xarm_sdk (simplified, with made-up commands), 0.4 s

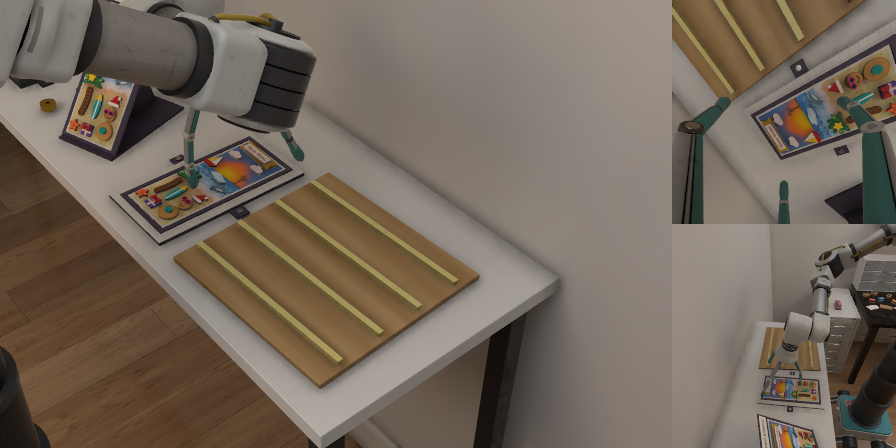R 519 152 56, 22 1 -97, -54 84 -11, 175, tips 0 -96 200, 84 47 200, -83 48 200. Base. Camera -70 -912 925, 45 62 -65, 81 -59 0
arm.set_servo_cartesian([519.2, 152.0, 56.4, -173.5, 11.2, -146.1])
arm.set_gripper_position(850)
arm.move_thumb(0.0, -96.4, 199.7)
arm.move_index(83.7, 47.4, 200.0)
arm.move_middle(-83.5, 48.2, 199.7)
base.move(0.0, 0.0, 0.0)

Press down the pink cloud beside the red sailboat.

arm.set_servo_cartesian([585.5, 186.7, 61.5, -173.5, 11.2, -146.0])
arm.move_index(83.8, 48.5, 200.0)
arm.move_middle(-83.7, 48.4, 199.5)
base.move(0.0, -0.1, 0.0)
